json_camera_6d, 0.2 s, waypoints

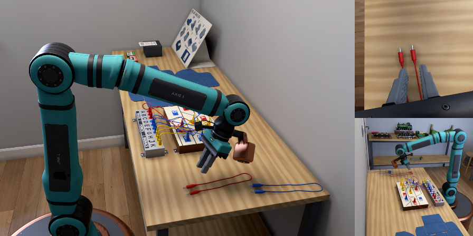R 85 165 1150, -42 85 30, -38 -47 80, 22. Camera 1604, 1 -86 -51
{"arm": {"position": [0.085, 0.165, 1.150], "rotation": [-0.825, -0.224, -0.519, -0.375, -0.470, 0.799], "gripper": 0.022}}

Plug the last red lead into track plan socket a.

{"arm": {"position": [0.079, 0.176, 1.154], "rotation": [-0.828, -0.230, -0.511, -0.363, -0.473, 0.803], "gripper": 0.022}}
